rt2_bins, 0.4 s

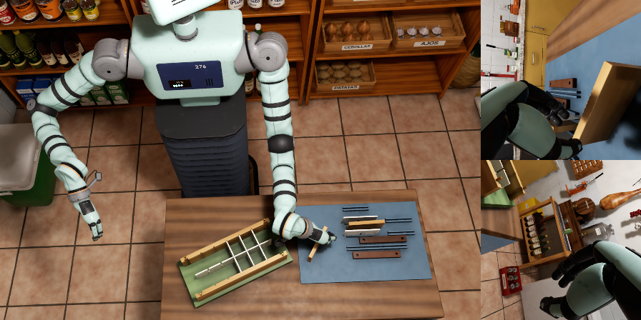R 475 -321 203, 39 -16 -91, 79 56 24, 24, tips 13 21 105, 18 57 105, 3 57 105. L 478 384 89, -44 28 -86, -53 -85 0, 27, tips 12 -19 104, 18 -59 105, 4 -59 105. Base. Camera 910 164 1487, -45 -2 -89, 4 100 -4

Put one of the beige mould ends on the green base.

0 128 128 128 128 128 128 179 128 128 128 128 128 128 128 128 128 130 129 117 128 128 128 168 128 128 128 128 128 128 128 128 128 128 128 128
